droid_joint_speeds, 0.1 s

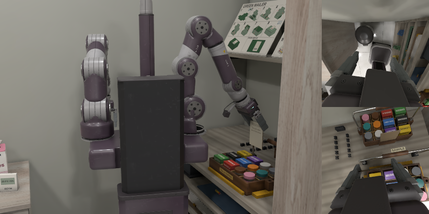R joints 88 -9 16 148 -23 -10 13, 85 -490 193, 9 -57 -82, -98 -20 4, 89. L joints -4 12 33 94 0 41 4, 430 163 132, 0 0 -100, 0 -100 0, 94. Torso joints 723. Base. Camera -1274 142 605, 96 -15 -22, -16 -99 -1

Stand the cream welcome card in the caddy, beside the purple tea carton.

[1.13, 0.44, -0.13, -0.03, -2.22, -0.56, 1.26, 0.08, 0.00, 0.00, 0.00, 0.00, 0.00, 0.00, 0.00, 0.00, 0.000, 0.000, 0.000, 0.00]
